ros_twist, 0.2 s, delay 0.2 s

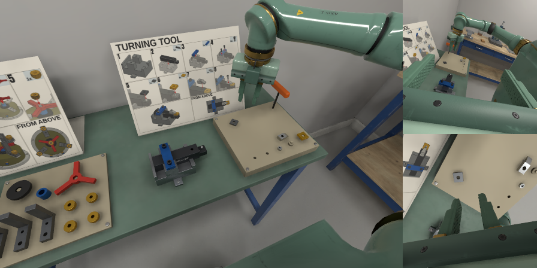R 488 -315 131, -1 1 -100, -66 -75 0, 29. L 393 228 355, 5 -100 -7, -99 -5 12, 110. Base. Head -21 50. Camera 128 -28 487, 60 -23 -76, -36 -93 0

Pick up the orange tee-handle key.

right_twist: {linear: {x: 0.046, y: -0.163, z: -0.002}, angular: {x: 0.02, y: 0.03, z: 0.67}}
right_gripper: {position: 0.029}
left_twist: {linear: {x: 0.000, y: 0.000, z: 0.000}, angular: {x: 0.00, y: 0.00, z: 0.00}}
left_gripper: {position: 0.110}
cmd_vel: {linear: {x: 0.000, y: 0.000}, angular: {z: 0.00}}
head: {pan: 0.00, tilt: 0.00}
